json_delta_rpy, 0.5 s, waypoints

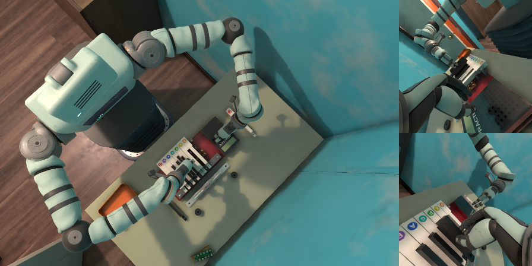R 466 50 107, 0 5 -100, 1 100 5, 6, tips 13 29 104, 19 48 105, 4 47 105. L 477 239 89, 0 -13 -99, 0 99 -13, 16, tips 12 -25 105, 20 -53 105, 5 -53 105. Base. Camera 499 69 1208, -8 10 -99, 71 71 1

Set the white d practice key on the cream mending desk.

{"right": {"position": {"x": -32.2, "y": -132.0, "z": -8.6}, "rotation": {"roll": -0.2, "pitch": 0.2, "yaw": 0.1}, "grip": 0.00, "thumb": {"thumb_x": 1.9, "thumb_y": 15.3, "thumb_z": -5.6}, "index": {"index_x": -1.4, "index_y": -8.1, "index_z": -2.9}, "middle": {"middle_x": -0.2, "middle_y": -7.4, "middle_z": -3.4}}, "left": {"position": {"x": -20.8, "y": -113.8, "z": -5.4}, "rotation": {"roll": -0.4, "pitch": 0.0, "yaw": 0.0}, "thumb": {"thumb_x": 0.2, "thumb_y": 0.1, "thumb_z": 0.0}, "index": {"index_x": 0.1, "index_y": 0.3, "index_z": 0.0}, "middle": {"middle_x": 0.0, "middle_y": 0.3, "middle_z": -0.1}}, "base": {"forward": 0.1, "left": 0.0, "turn_left": 0.0}}
